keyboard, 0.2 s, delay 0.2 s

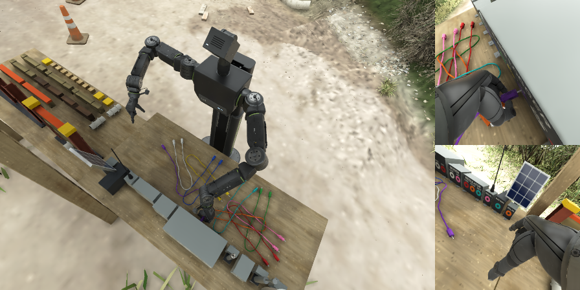R -386 1011 797, 23 97 -13, -48 0 -88, 61, tips 13 -11 103, 13 89 104, 5 37 63, -8 34 56, -18 32 50. L 21 1151 244, -47 88 -7, -78 -37 50, 2, tips 14 -28 89, 16 -48 92, 5 -38 53, -9 -37 46, -19 -35 43. Base. Camera 1182, 8 85 52, 100 -9 0

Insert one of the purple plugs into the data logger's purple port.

R> x1 L> a3 r1 s2 x2 thumb 0 -1 -1
